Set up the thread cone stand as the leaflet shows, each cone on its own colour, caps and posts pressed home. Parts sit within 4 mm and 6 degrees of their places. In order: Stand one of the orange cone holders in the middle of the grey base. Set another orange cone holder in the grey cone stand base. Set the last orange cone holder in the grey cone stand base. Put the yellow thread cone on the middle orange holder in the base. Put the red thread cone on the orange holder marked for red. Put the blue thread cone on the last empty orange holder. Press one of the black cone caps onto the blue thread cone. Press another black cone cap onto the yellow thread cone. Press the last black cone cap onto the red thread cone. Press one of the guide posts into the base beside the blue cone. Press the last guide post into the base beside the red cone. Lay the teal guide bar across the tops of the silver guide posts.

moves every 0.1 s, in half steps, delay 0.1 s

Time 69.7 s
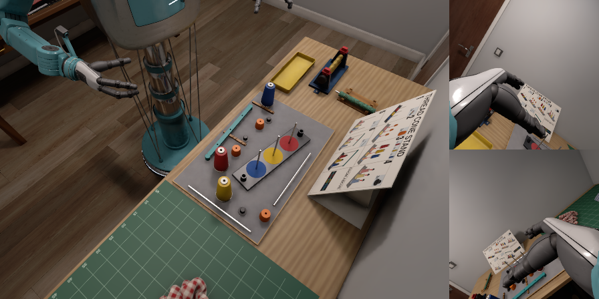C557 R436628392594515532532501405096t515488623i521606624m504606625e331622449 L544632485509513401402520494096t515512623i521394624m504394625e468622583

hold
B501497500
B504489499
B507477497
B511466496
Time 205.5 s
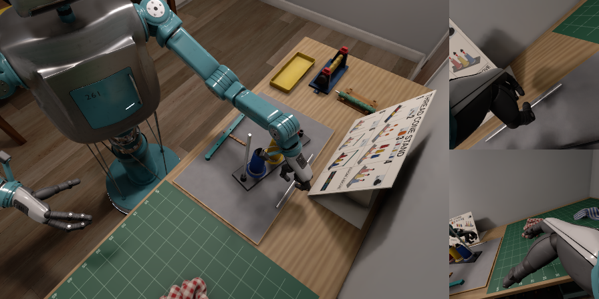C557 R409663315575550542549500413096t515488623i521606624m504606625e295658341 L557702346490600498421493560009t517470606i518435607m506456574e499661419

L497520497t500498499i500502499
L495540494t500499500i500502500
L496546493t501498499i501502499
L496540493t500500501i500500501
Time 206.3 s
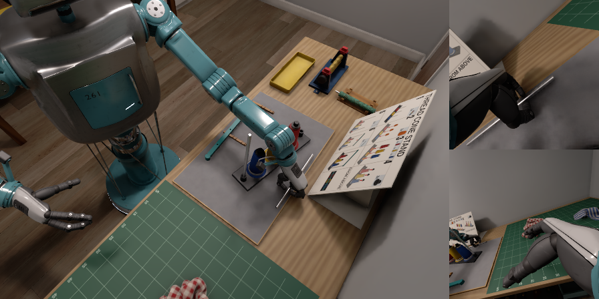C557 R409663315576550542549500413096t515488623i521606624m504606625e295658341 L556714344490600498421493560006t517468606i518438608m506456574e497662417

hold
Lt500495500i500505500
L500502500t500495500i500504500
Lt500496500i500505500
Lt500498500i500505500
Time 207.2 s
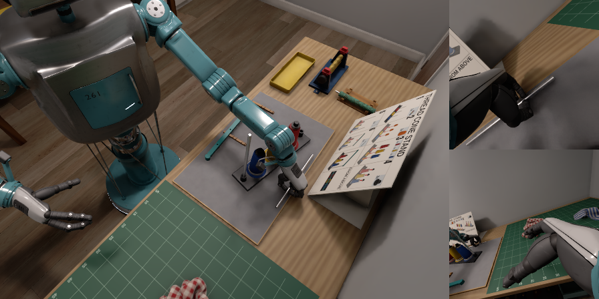C557 R409663315576550542549500413096t515488623i521606624m504606625e295658341 L556714344490600498421493560000t517464607i518443608m506456574e497662417

Lt502484490i503515490m500500497
Lt502483491i503516490m500500497
Lm500500497
Lt502484490m500500497
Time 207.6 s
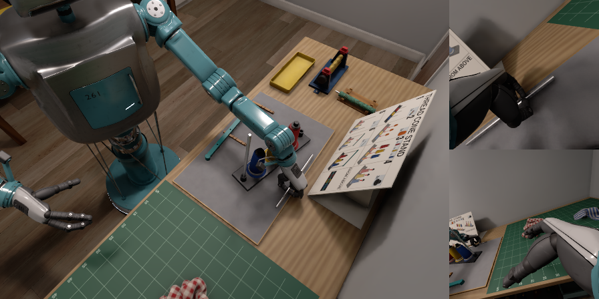C557 R409663315576550542549500413096t515488623i521606624m504606625e295658341 L556714344490600498421493560000t518463605i519444607m506456570e497662417

Li504517489m500500497
L500496500
L501474504498498501500m500500497
L504446509491496502500
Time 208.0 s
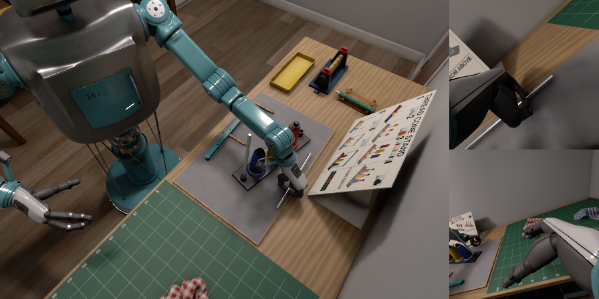C557 R409663315576550542549500413096t515488623i521606624m504606625e295658341 L556714344490600499421493560000t518462605i519445608m506456567e497662417

L505428526480492503500m500500497
L505420541471488506500e517534572
L510422551466486509500
L514424552464486510500m500499499
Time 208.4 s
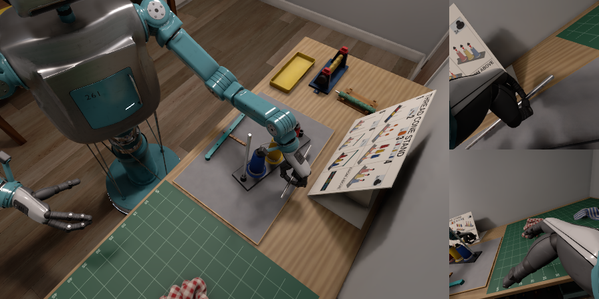C557 R409663315576550542549500413096t515488623i521606624m504606625e295658341 L556701348489598485417499556000t518463605i519445608m506456564e499667427

L521430556464486508500
L531436559464484508500
L540444562464484508500
L545450561462486508500
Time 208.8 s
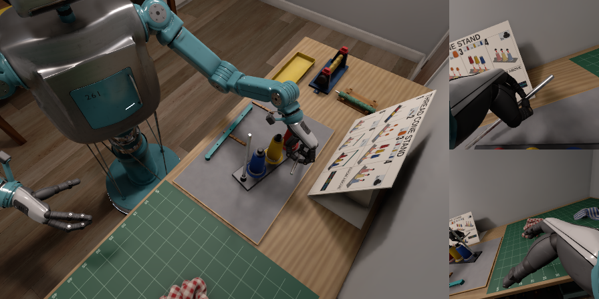C557 R409663315576550542549500413096t515488623i521606624m504606625e295658341 L561685359486590459412507546000t518463605i519445608m506455563e501672440

L548452564462486508500
L548452564464484508500
L548452564464484508500
L549452562464486508500
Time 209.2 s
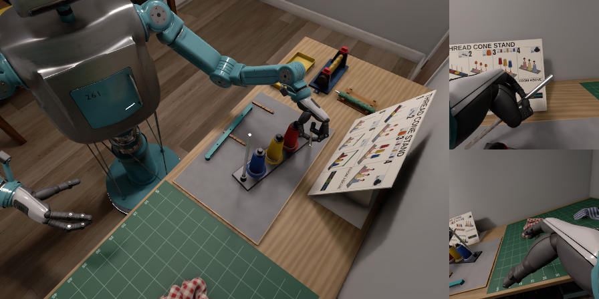C557 R409663315576550542549500413096t515488623i521606624m504606625e295658341 L571674371486575435407512534000t518463605i519445608m506455563e501674449

L549454562464486508500
L549454562464484508500
L549454562464484508500
L547454562464484508500
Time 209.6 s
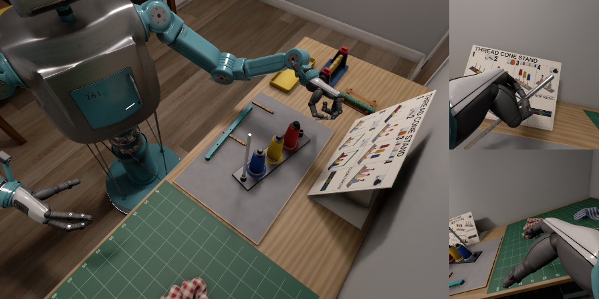C557 R409663315576550542549500413096t515488623i521606624m504606625e295658341 L581664383490554417403513520000t518463605i519445608m506455563e502674453

L541456558465484506500
L534460554465484506500
L512472543464484508500
L487488530464484508500
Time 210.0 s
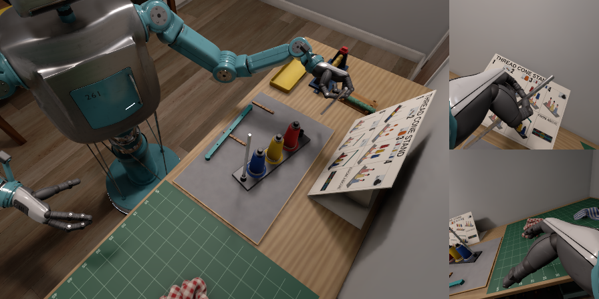C557 R409663315576550542549500413096t515488623i521606624m504606625e295658341 L590653395498531405401511506000t518463605i519445608m506455563e502673454

L458508517464484508500
L436520506464486508500
L427524500467488507500
L437522496474490505500
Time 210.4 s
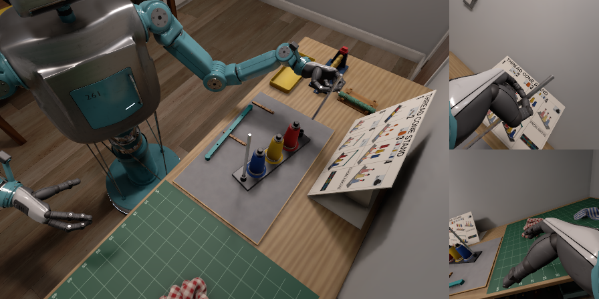C557 R409663315575550542549500413096t515488623i521606624m504606625e295658341 L581653400509502400400503491000t518462605i519445608m506455563e486688450

L461514497485494502500
hold
L498500499
L500498500500500500500t501484491i504517488
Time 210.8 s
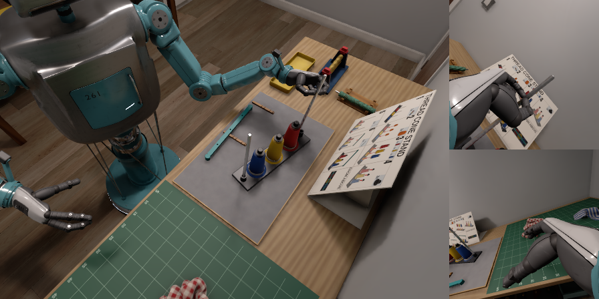C557 R409663315575550542549500413096t515488623i521606624m504606625e295658341 L575655399513493401401501487000t518463605i519445608m506455563e479692448

hold
hold
L501506498497502497500
L501512496496500493500
